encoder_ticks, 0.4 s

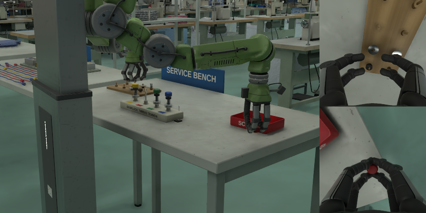R joints 28 -35 81 51 139 120 -142, 394 -366 875, 0 0 -100, -29 -96 0, 0, tips 19 -3 146, 18 4 146, -18 2 146, -18 -4 146. L joints 43 -7 56 53 46 -127 -152, 403 491 877, 0 -1 -100, 91 42 0, 34, tips 18 25 130, 18 -25 131, -18 -25 131, -18 25 130. Torso joints 768. Base. Camera -567 -1415 1313, 49 84 -25, 86 -50 0
2372,1648,2969,2630,3631,3411,431,0,19,-3,146,18,4,146,-18,2,146,-18,-4,146,2533,1968,2684,2648,2570,599,313,34,18,25,130,18,-25,131,-18,-25,131,-18,25,130,768,0,0,2048

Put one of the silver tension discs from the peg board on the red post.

2372,1648,2969,2630,3631,3411,431,0,18,3,143,18,-5,142,-18,-5,142,-18,5,142,2533,1970,2677,2651,2560,608,307,34,18,25,130,18,-24,131,-18,-25,131,-18,24,131,768,0,0,2048
